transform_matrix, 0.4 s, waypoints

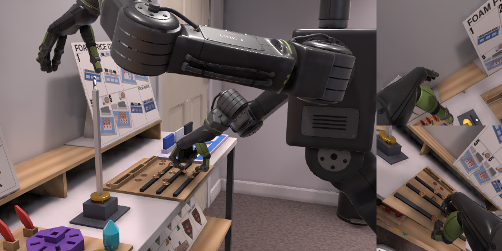R 359 -19 29, 2 0 -100, 100 -1 2, 17, tips 17 24 106, 17 70 108, 7 43 74, -10 41 66, -21 39 59. L 563 193 324, 0 0 -100, -100 0 0, 96, tips 15 12 123, 21 -106 124, 4 -106 125, -13 -107 122, -28 -104 102. Base. Camera 45 958 395, 30 -93 -22, -95 -31 1
right matrix: 0.008 1.000 0.025 0.359 1.000 -0.008 -0.002 -0.019 -0.002 0.025 -1.000 0.029; gripper: 0.017; thumb: 0.017 0.024 0.106; index: 0.017 0.070 0.108; middle: 0.007 0.043 0.074; ring: -0.010 0.041 0.066; little: -0.021 0.039 0.059
left matrix: 0.002 -1.000 -0.003 0.563 -1.000 -0.002 -0.002 0.193 0.002 0.003 -1.000 0.324; gripper: 0.096; thumb: 0.015 0.012 0.123; index: 0.021 -0.106 0.124; middle: 0.004 -0.106 0.125; ring: -0.013 -0.107 0.122; little: -0.028 -0.104 0.102
base: 0.000 0.000 0.000

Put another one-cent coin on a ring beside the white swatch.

right matrix: 0.024 0.999 0.029 0.358 1.000 -0.024 0.001 -0.016 0.001 0.029 -1.000 0.015; thumb: 0.017 0.024 0.107; middle: 0.007 0.043 0.075
left matrix: 0.001 -1.000 -0.003 0.563 -1.000 -0.001 0.000 0.191 0.000 0.003 -1.000 0.324
